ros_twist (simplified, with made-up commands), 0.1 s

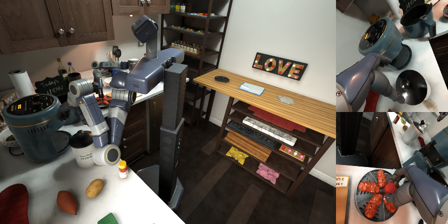R 554 -128 102, 0 0 -100, -56 83 0, 25, tips 15 26 124, 24 67 126, 6 66 125, -10 40 63, -21 40 57. L 271 373 281, 0 0 -100, -100 0 0, 96, tips 15 12 123, 21 -106 124, 4 -106 125, -13 -107 122, -28 -104 102. Base. Camera -386 853 818, 28 -78 -56, -93 -37 5

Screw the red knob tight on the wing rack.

right_twist: {linear: {x: -0.010, y: 0.001, z: -0.001}, angular: {x: -0.03, y: 0.02, z: -1.95}}
right_gripper: {position: 0.010}
right_thumb: {thumb_x: -0.009, thumb_y: 0.011, thumb_z: 0.005}
right_index: {index_x: 0.000, index_y: 0.000, index_z: 0.000}
right_middle: {middle_x: 0.000, middle_y: 0.000, middle_z: 0.000}
right_ring: {ring_x: 0.000, ring_y: 0.000, ring_z: 0.000}
right_little: {little_x: 0.000, little_y: 0.000, little_z: 0.000}
left_twist: {linear: {x: -0.002, y: -0.003, z: 0.001}, angular: {x: 0.00, y: 0.00, z: 0.00}}
left_gripper: {position: 0.096}
left_thumb: {thumb_x: 0.000, thumb_y: 0.000, thumb_z: 0.000}
left_index: {index_x: 0.000, index_y: 0.000, index_z: 0.000}
left_middle: {middle_x: 0.000, middle_y: 0.000, middle_z: 0.000}
left_ring: {ring_x: 0.000, ring_y: 0.000, ring_z: 0.000}
left_little: {little_x: 0.000, little_y: 0.000, little_z: 0.000}
cmd_vel: {linear: {x: 0.000, y: 0.000}, angular: {z: 0.00}}
